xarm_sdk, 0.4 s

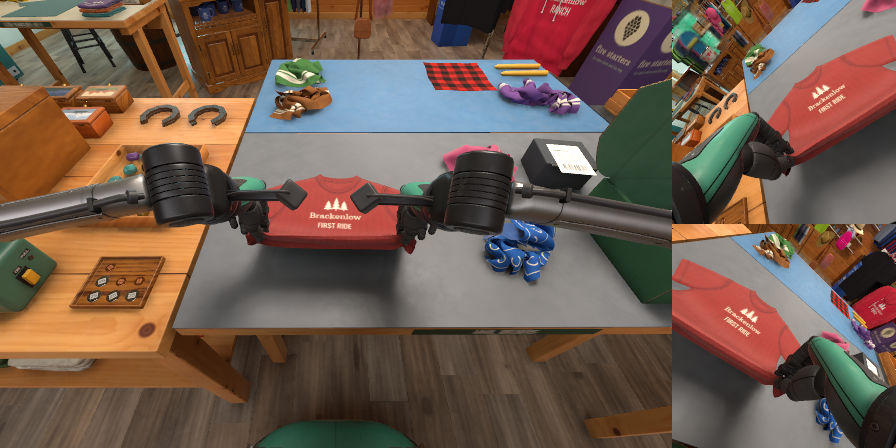R 427 -118 121, 0 0 -100, 100 -2 0, 0, tips 15 40 125, 22 52 126, 4 50 126, -12 47 122, -27 49 109. L 436 129 124, 1 0 -100, -100 3 -1, 0, tips 15 -37 125, 21 -50 126, 4 -48 126, -12 -47 122, -27 -49 109. Base. Head 0 43. Camera 134 0 497, 65 0 -76, 0 -100 0
right.set_servo_cartesian([427.2, -118.3, 121.3, -179.9, -0.2, 88.8])
right.set_gripper_position(0)
right.move_thumb(15.2, 40.2, 124.8)
right.move_index(22.0, 52.0, 126.2)
right.move_middle(3.6, 49.7, 125.6)
right.move_ring(-12.4, 47.1, 122.0)
right.move_little(-27.3, 48.6, 109.3)
left.set_servo_cartesian([436.0, 128.9, 123.8, -179.7, 0.1, -91.7])
left.set_gripper_position(0)
left.move_thumb(15.4, -36.7, 124.9)
left.move_index(21.3, -50.3, 125.6)
left.move_middle(3.6, -48.3, 125.7)
left.move_ring(-12.4, -46.9, 121.9)
left.move_little(-27.3, -48.6, 109.3)
base.move(0.0, 0.0, 0.0)
head.move(-0.1, 42.9)

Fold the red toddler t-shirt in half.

right.set_servo_cartesian([434.5, -118.3, 139.5, -179.9, -0.2, 88.8])
right.set_gripper_position(2)
right.move_thumb(21.4, 83.4, 99.3)
right.move_index(17.8, 24.2, 111.9)
right.move_middle(5.3, 37.6, 119.1)
right.move_ring(-12.4, 47.6, 122.0)
right.move_little(-27.1, 49.4, 109.3)
left.set_servo_cartesian([442.5, 128.8, 142.4, -179.7, 0.1, -91.2])
left.move_thumb(21.2, -80.8, 99.4)
left.move_index(18.1, -24.7, 112.3)
left.move_middle(5.1, -36.9, 118.6)
left.move_ring(-12.4, -47.6, 121.9)
left.move_little(-27.1, -49.4, 109.3)
